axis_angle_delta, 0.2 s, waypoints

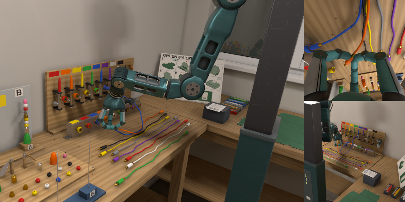R 436 137 905, 3 14 -99, -63 77 9, 5, tips 0 -19 136, 5 3 136, -7 4 137. Base. Camera -167 1000 1403, 42 -85 -32, -88 -47 10

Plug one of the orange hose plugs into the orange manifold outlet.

position: 0.5 -4.8 0.1; rotation: 0.11 0.11 -0.99 10.2; gripper: 0.0; thumb: 0.0 1.0 -0.6; index: -1.2 -0.7 -1.1; middle: 1.4 -0.8 -1.1
base: 0.0 0.0 0.0
